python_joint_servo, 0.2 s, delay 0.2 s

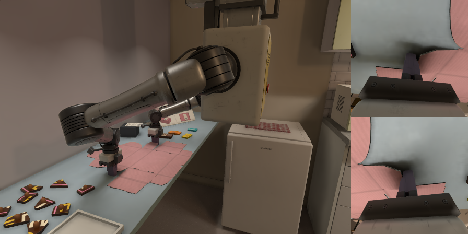R joints 49 45 -75 86 62 -75 40, 513 -293 873, -1 -1 -100, 2 -100 1, 0. L joints 66 25 -102 84 69 -68 67, 505 107 873, 0 2 -100, 2 -100 -2, 0. Torso joints 633. Base. Camera -111 760 1347, 41 -88 -24, -91 -42 0
right.servo_j([0.863, 0.778, -1.309, 1.500, 1.085, -1.302, 0.703])
right.gripper.move(0.000)
left.servo_j([1.154, 0.429, -1.777, 1.471, 1.197, -1.192, 1.175])
left.gripper.move(0.000)
torso.move(0.633)
base.move(0.000, 0.000, 0.000)

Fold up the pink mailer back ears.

right.servo_j([0.877, 0.813, -1.249, 1.586, 1.249, -1.259, 0.688])
left.servo_j([1.161, 0.464, -1.690, 1.552, 1.268, -1.107, 1.160])
